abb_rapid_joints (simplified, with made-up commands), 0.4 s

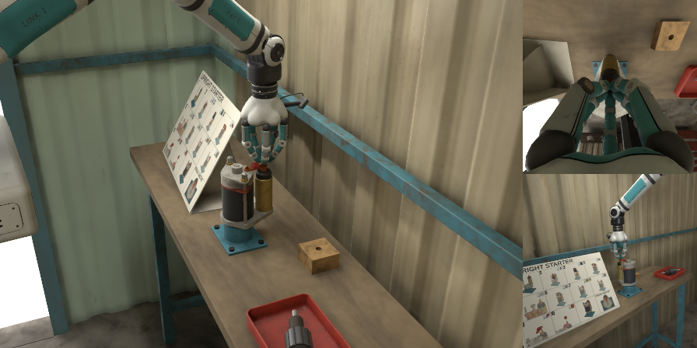R joints -17 56 71 0 53 166, 691 199 213, 0 0 -100, -86 -52 0, 8, tips 0 -12 147, 11 -4 146, 7 10 147, -7 11 147, -11 -3 147. Torso joints 898. Camera 132 -825 757, 42 78 -45, 88 -47 0
MoveAbsJ [-17.3,56.2,71.1,0.2,52.7,166.1], v10, fine, tool0;
g_MoveTo 8.5;
Set_thumb [0.0,-11.9,146.7];
Set_index [11.1,-3.8,146.5];
Set_middle [7.0,9.6,146.6];
Set_ring [-6.9,10.9,147.4];
Set_little [-11.4,-2.7,146.8];
Set_torso [898.2];

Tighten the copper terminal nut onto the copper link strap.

MoveAbsJ [-17.4,56.1,71.1,-0.1,53.0,132.8], v10, fine, tool0;
g_MoveTo 20.3;
Set_thumb [0.0,-19.5,146.7];
Set_index [17.6,-5.8,146.7];
Set_middle [11.5,16.0,146.8];
Set_ring [-11.6,16.2,147.6];
Set_little [-18.9,-6.1,147.0];
